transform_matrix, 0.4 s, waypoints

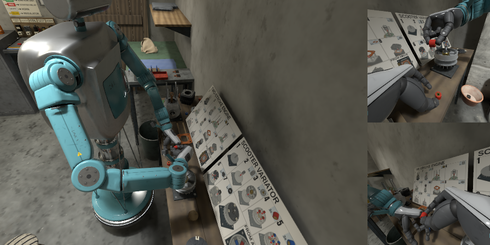R 415 -148 161, -49 71 -51, 81 58 3, 1, tips 15 35 124, 16 59 125, 7 44 63. L 375 -100 43, -18 -57 -80, -95 30 0, 16, tips 15 -25 125, 15 -69 126, 6 -43 74. Base. Camera 445 -732 836, -1 75 -66, 100 6 6
right matrix: -0.318 0.812 -0.490 0.415 0.403 0.583 0.705 -0.148 0.858 0.027 -0.513 0.161; gripper: 0.001; thumb: 0.015 0.035 0.124; index: 0.016 0.059 0.125; middle: 0.007 0.044 0.063
left matrix: -0.241 -0.954 -0.178 0.375 -0.767 0.300 -0.568 -0.100 0.595 -0.001 -0.804 0.043; gripper: 0.016; thumb: 0.015 -0.025 0.125; index: 0.015 -0.069 0.126; middle: 0.006 -0.043 0.074
base: 0.000 0.000 0.000

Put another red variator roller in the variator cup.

right matrix: -0.647 0.616 -0.449 0.424 0.456 0.785 0.420 -0.200 0.611 0.067 -0.789 0.150; gripper: 0.000; thumb: 0.016 0.046 0.121; index: 0.017 0.048 0.122
left matrix: -0.239 -0.955 -0.178 0.375 -0.769 0.298 -0.566 -0.100 0.593 0.001 -0.805 0.044; thumb: 0.015 -0.026 0.125
